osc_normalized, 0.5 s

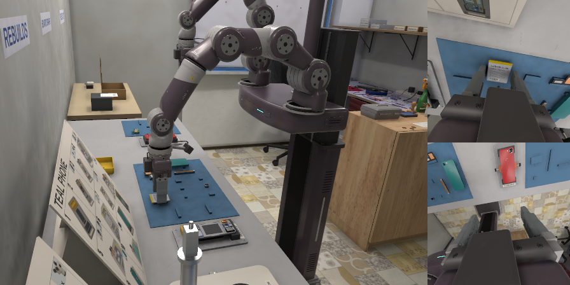R 345 -228 283, 0 0 -100, 0 -100 0, 94. L 525 204 25, 0 0 -100, -1 -100 0, 57. Base. Camera 690 1092 534, -32 -88 -35, -94 32 6

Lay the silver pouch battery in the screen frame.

[0.000, 0.000, 0.000, 0.000, 0.000, 0.000, -1.00, 0.002, -0.004, -0.031, 0.000, 0.003, 0.014, -0.01, 0.000, 0.000, 0.000]
